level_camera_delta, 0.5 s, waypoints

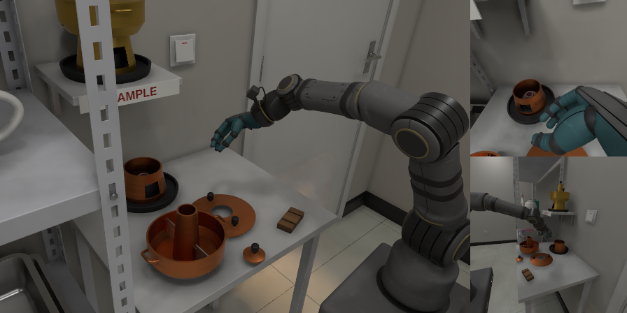R -9 424 797, -56 68 -48, -44 25 86, 18, tips 13 24 105, 18 55 105, 3 55 105. Base. Camera 1427, 4 49 87, 100 -7 0

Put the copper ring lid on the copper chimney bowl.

R501612558508467505514t500493500i500507500m500507500 B500500500
